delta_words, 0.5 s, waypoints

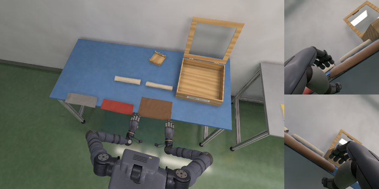R 162 1494 495, 6 50 86, 3 -86 50, 50, tips 15 14 124, 21 79 125, 4 79 125, -13 80 122, -28 82 109. L -83 1491 547, 29 50 82, -17 87 -47, 50, tips 15 -14 124, 21 -79 125, 4 -79 125, -12 -80 122, -27 -81 110. Base. Camera 2341, -3 88 47, 100 4 0

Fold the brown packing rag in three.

R right 11 up 5 away 49 close 1t500499500r500500500l500500500 L right 10 up 5 away 50 close 1t500500500i500501501r500500500l500500500 B500500500
